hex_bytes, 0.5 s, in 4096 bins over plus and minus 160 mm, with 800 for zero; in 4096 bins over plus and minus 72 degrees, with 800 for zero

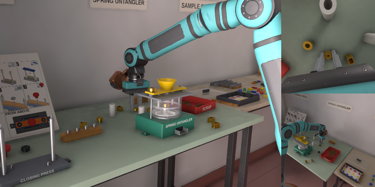R -15 382 1363, 0 100 0, -89 0 -45, 24. Camera 396, 0 23 97, 100 -2 0

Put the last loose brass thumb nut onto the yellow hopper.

85C7E54F28027F75BDDF9
